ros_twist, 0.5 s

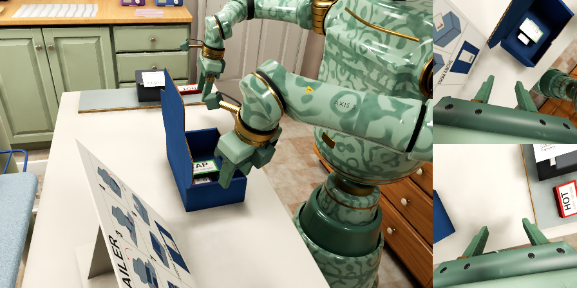R 435 -298 98, 18 -3 -98, -11 -99 1, 73. L 523 205 179, 6 -28 -96, -91 -41 6, 46. Base. Camera 744 679 606, -29 -77 -57, -95 31 6

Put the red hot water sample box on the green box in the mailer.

right_twist: {linear: {x: 0.004, y: -0.223, z: -0.014}, angular: {x: 0.00, y: 0.05, z: 0.17}}
right_gripper: {position: 0.073}
left_twist: {linear: {x: 0.000, y: 0.000, z: 0.000}, angular: {x: 0.00, y: 0.00, z: 0.00}}
left_gripper: {position: 0.046}
cmd_vel: {linear: {x: 0.000, y: 0.000}, angular: {z: 0.000}}
